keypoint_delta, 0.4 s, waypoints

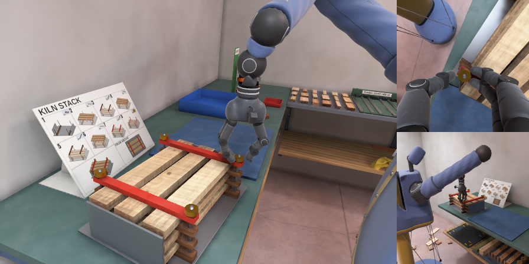R 142 362 703, 0 100 0, -100 0 -1, 32, tips 0 -28 176, 15 27 178, -15 27 178. Base. Camera 1372, 2 39 92, 100 -5 0

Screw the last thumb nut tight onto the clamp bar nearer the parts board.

R498500501491500523512501478t500501500i500500500m500500500 B500500500
